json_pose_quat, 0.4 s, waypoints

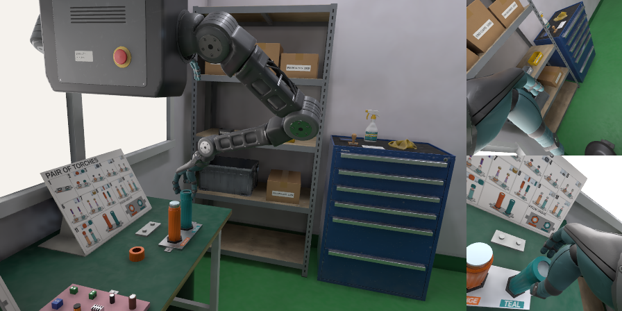R 289 -61 155, 1 0 -100, 30 96 0, 59, tips 15 10 125, 23 84 126, 6 84 126, -10 40 66. L 680 99 589, 0 1 -100, -82 58 0, 96, tips 15 12 123, 21 -106 124, 4 -106 125, -13 -107 122. Base. Camera -742 -505 563, 94 24 -22, 26 -97 4
{"right": {"position": [0.289, -0.061, 0.155], "rotation": [0.006, 0.149, 0.989, 0.000], "gripper": 0.059, "thumb": [0.015, 0.010, 0.125], "index": [0.023, 0.084, 0.126], "middle": [0.006, 0.084, 0.126], "ring": [-0.010, 0.040, 0.066]}, "left": {"position": [0.680, 0.099, 0.589], "rotation": [0.003, -0.459, 0.889, 0.003], "gripper": 0.096, "thumb": [0.015, 0.012, 0.123], "index": [0.021, -0.106, 0.124], "middle": [0.004, -0.106, 0.125], "ring": [-0.013, -0.107, 0.122]}, "base": [0.000, 0.000, 0.000]}

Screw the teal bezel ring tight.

{"right": {"position": [0.289, -0.061, 0.156], "rotation": [-0.001, -0.178, 0.984, 0.000], "thumb": [0.015, 0.009, 0.125], "ring": [-0.010, 0.041, 0.065]}, "left": {"position": [0.680, 0.099, 0.588], "rotation": [0.002, -0.459, 0.889, 0.003]}}
